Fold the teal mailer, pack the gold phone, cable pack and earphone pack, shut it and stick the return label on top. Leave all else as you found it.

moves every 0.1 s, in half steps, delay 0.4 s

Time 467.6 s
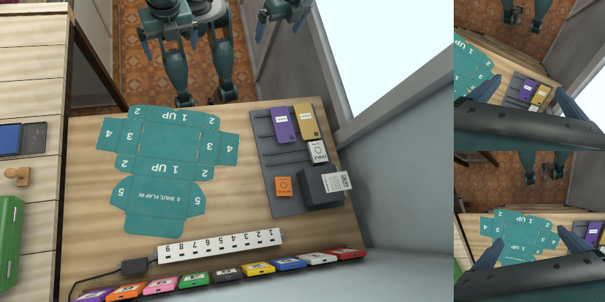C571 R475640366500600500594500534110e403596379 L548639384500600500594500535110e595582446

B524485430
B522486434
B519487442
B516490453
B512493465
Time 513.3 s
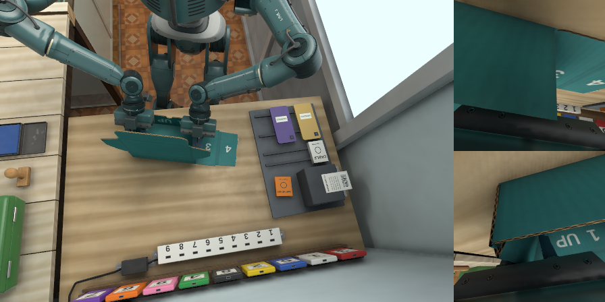C571 R443705323495579439600500491035e385618371 L494705315494573432600500491002e558622355

R482500500
R480498498
R488498497500500502500
hold
hold
hold
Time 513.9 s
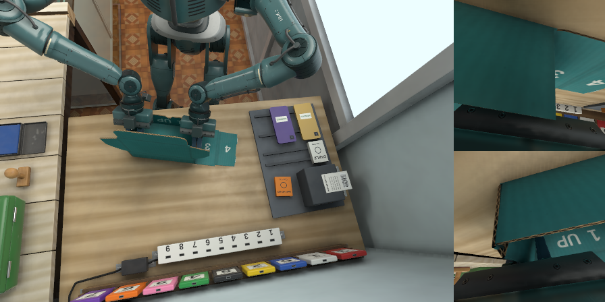C571 R442705323495580440600499491018e384618371 L493705315493573432600500490002e558622355

R496506496500502500497
R496516496
R496524496
R496532496
R496542496502500500507
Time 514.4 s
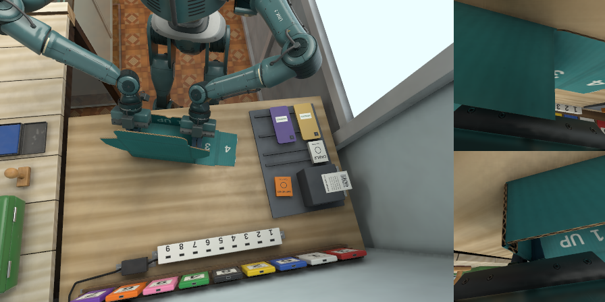C571 R441705323495580440600500491009e383618372 L493705315493573432600500490002e558622355

R496548498 L504516500500498500500
R496542496502500500507
hold
R495536494
hold
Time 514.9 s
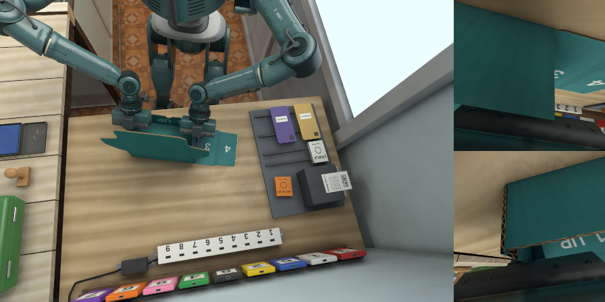C571 R441706323495579439600500491010e384619371 L493705315493573432600500490002e558622355

hold
hold
R498524496494500501490 L500512498500498500517
R498516498 L498508496
R498514498
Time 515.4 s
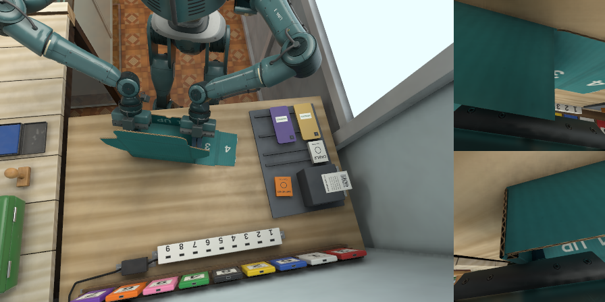C571 R441707324495581442600500491010e384619371 L493705315493573432600500490002e558622355

L500500500
L501482512
L502462520
L502454522508500499500
L504460522518500498500
